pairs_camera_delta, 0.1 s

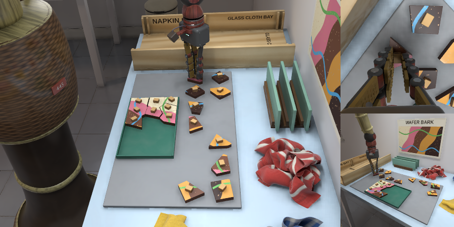R 87 -138 1293, 9 76 64, 60 47 -64, 13. Camera 768, -9 -77 -64

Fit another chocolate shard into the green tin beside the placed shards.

position x=+0 y=-3 z=-2 grip=-2
